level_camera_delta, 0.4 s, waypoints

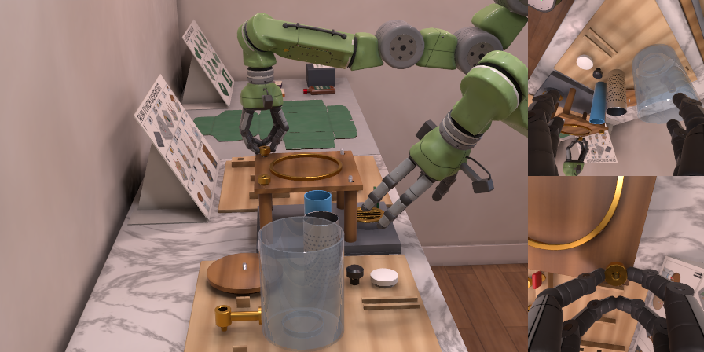R -22 521 1599, 0 100 -1, -98 -1 -21, 20, tips 18 -17 145, 18 18 146, -18 5 142, -18 -5 142. L 208 454 1091, -40 82 41, -71 0 -70, 126, tips 18 74 146, 18 -74 147, -18 -74 147, -18 74 146. Base. Camera 697, -1 35 94, 100 4 0

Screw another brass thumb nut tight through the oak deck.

R516501496500604499485t500521490i500469485m500483491r500517490 L500500501500499499500t500499501i500500500m500500500r500500500 B500500500
